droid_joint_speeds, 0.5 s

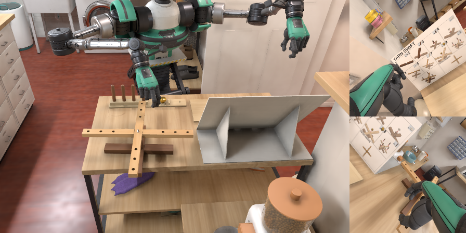R joints 85 75 -74 131 59 -74 61, 468 -226 127, 0 3 -100, 100 -3 0, 46, tips 15 16 124, 24 77 125, 6 77 125, -10 40 66, -21 39 59. L joints 101 49 -62 75 82 -84 3, 620 281 301, -1 0 -100, -93 37 1, 32, tips 16 -15 109, 16 -80 109, 6 -44 74, -10 -40 66, -22 -39 60. Torso joints 232. Base. Camera 1340 -564 757, -71 36 -61, 43 90 3

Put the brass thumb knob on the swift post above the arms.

[0.08, -0.37, -0.16, 0.30, -0.24, -0.80, 1.12, 0.51, 0.000, 0.000, 0.000, 0.000, 0.000, 0.000, 0.000, 0.000, 0.000, 0.000, 0.000, 0.000, 0.000, 0.000, 0.000, 0.00, 0.00, 0.00, 0.00, 0.00, 0.00, 0.00, 0.66, 0.000, 0.000, 0.000, 0.000, 0.000, 0.000, 0.000, 0.000, 0.000, 0.000, 0.000, 0.000, 0.000, 0.000, 0.000, -0.001, 0.000, 0.000, 0.000]
